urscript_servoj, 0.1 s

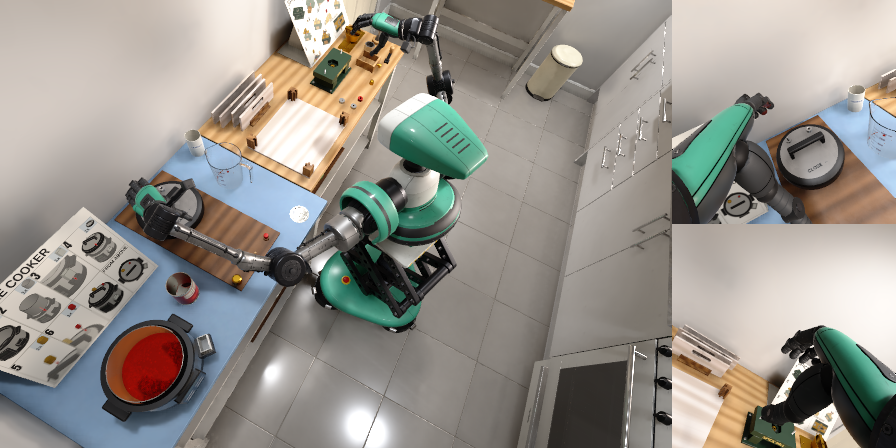R joints 105 43 -30 112 65 -95 33, 520 -148 1225, 47 18 -86, 81 31 50, 77, tips 15 1 124, 21 92 126, 4 93 125, -13 93 121, -27 93 108. L joints -7 89 66 62 99 -86 -7, 455 650 1085, 23 -32 -92, -96 -25 -16, 96, tips 15 36 107, 21 -128 108, 4 -129 109, -12 -130 105, -31 -125 84. Torso joints 140. Base. Camera -161 719 1986, 26 -39 -88, -66 -74 13
servoj([1.8351, 0.7419, -0.5214, 1.9569, 1.1386, -1.6551, 0.5738]) # right
rq_move(52) # right
set_thumb([0.015, 0.001, 0.124]) # right
set_index([0.021, 0.092, 0.126]) # right
set_middle([0.004, 0.093, 0.125]) # right
set_ring([-0.013, 0.093, 0.121]) # right
set_little([-0.027, 0.093, 0.108]) # right
servoj([-0.1308, 1.5507, 1.1461, 1.0741, 1.7199, -1.5085, -0.1171]) # left
rq_move(0) # left
set_thumb([0.015, 0.036, 0.107]) # left
set_index([0.021, -0.128, 0.108]) # left
set_middle([0.004, -0.129, 0.109]) # left
set_ring([-0.012, -0.130, 0.105]) # left
set_little([-0.031, -0.125, 0.084]) # left
set_torso([0.140])
set_base([0.000, 0.000, 0.0000])

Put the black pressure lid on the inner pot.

servoj([1.8408, 0.7379, -0.5240, 1.9594, 1.1372, -1.6598, 0.5785]) # right
rq_move(53) # right
set_index([0.021, 0.092, 0.125]) # right
set_ring([-0.013, 0.092, 0.122]) # right
set_little([-0.028, 0.094, 0.108]) # right
servoj([-0.1293, 1.5489, 1.1477, 1.0692, 1.7195, -1.5106, -0.1219]) # left
set_little([-0.030, -0.125, 0.084]) # left
set_base([-0.007, 0.009, -0.0146])
